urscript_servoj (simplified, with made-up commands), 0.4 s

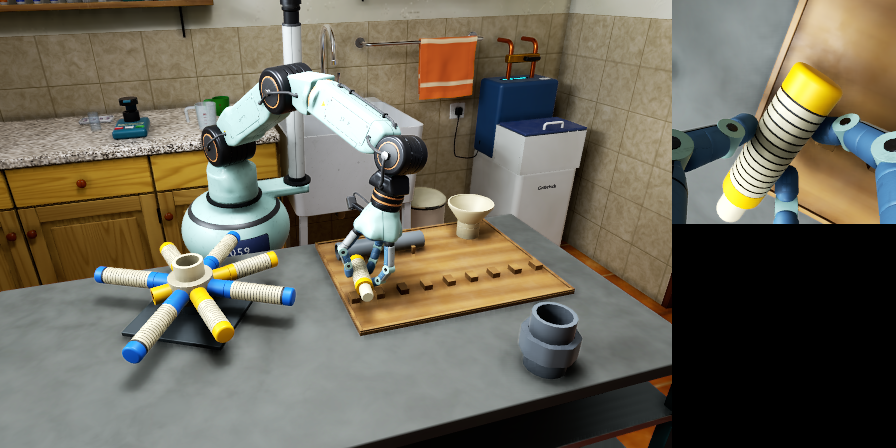R joints -21 48 56 -15 80 -53, 593 170 72, -5 -26 -96, 20 94 -26, 40, tips 0 -29 147, 23 16 146, -23 16 146. Torso joints 311. Base. Camera 1371 -152 594, -85 29 -44, 33 94 -2
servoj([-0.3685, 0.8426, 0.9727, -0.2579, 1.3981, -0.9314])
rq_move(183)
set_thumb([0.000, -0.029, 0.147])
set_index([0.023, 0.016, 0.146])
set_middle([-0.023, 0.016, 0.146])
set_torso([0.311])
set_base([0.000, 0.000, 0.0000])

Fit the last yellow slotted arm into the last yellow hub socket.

servoj([-0.1951, 0.7714, 0.9197, -0.1276, 1.5854, -0.4346])
rq_move(209)
set_thumb([0.000, -0.013, 0.141])
set_index([0.007, 0.004, 0.139])
set_middle([-0.009, 0.005, 0.140])
